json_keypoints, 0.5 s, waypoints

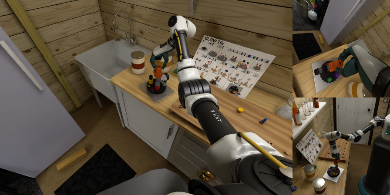R 613 -319 1122, 0 0 -100, 49 87 0, 27, tips 15 24 125, 24 66 126, 7 66 125, -10 40 66, -21 39 59. Base. Head -21 48. Camera 68 -33 1548, 62 -24 -75, -36 -93 0
{"arm": {"points": [613.4, -318.6, 1241.6, 601.8, -339.2, 1121.6, 624.9, -298.4, 1121.5], "thumb": [15.5, 24.4, 124.7], "index": [23.5, 66.4, 125.6], "middle": [6.7, 66.2, 125.5], "ring": [-10.1, 40.4, 65.7], "little": [-21.1, 39.4, 59.2]}, "base": [0.0, 0.0, 0.000], "head": [-0.367, 0.839]}

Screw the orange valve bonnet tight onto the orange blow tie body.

{"arm": {"points": [612.3, -319.7, 1240.8, 605.0, -332.7, 1120.9, 619.6, -307.1, 1120.8], "thumb": [16.4, 37.4, 121.3], "index": [22.7, 60.2, 123.4], "middle": [5.7, 60.5, 123.6], "ring": [-10.0, 40.4, 62.7], "little": [-21.1, 39.4, 56.2]}, "base": [-0.3, 0.1, 0.001]}
